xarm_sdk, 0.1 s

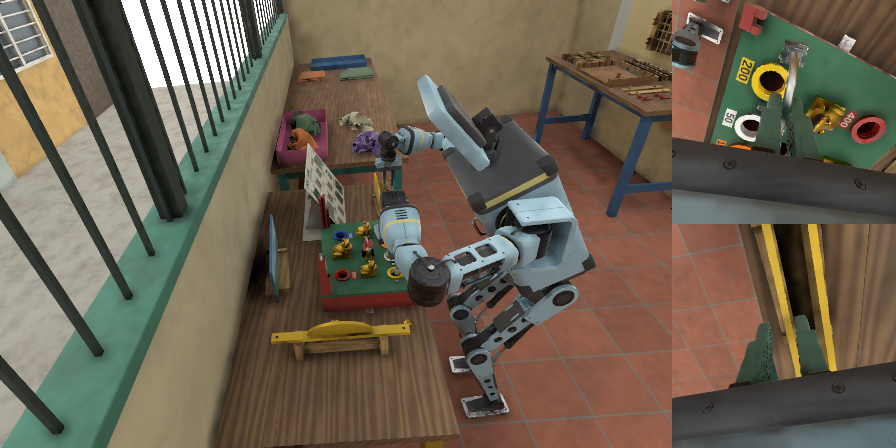R 353 -495 119, 1 1 -100, 100 6 1, 22. L 416 87 186, 0 0 -100, 98 19 0, 7. Base. Camera 565 1115 1065, 2 -81 -58, -100 3 -8
right.set_servo_cartesian([353.3, -495.2, 119.5, 179.6, -0.3, 93.5])
right.set_gripper_position(173)
left.set_servo_cartesian([416.0, 87.1, 185.9, -180.0, -0.1, 101.0])
left.set_gripper_position(57)
base.move(0.0, 0.0, 0.0)

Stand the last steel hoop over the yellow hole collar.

left.set_servo_cartesian([407.5, 70.8, 171.9, -180.0, -0.1, 92.5])
left.set_gripper_position(0)
base.move(0.0, -0.2, 0.0)
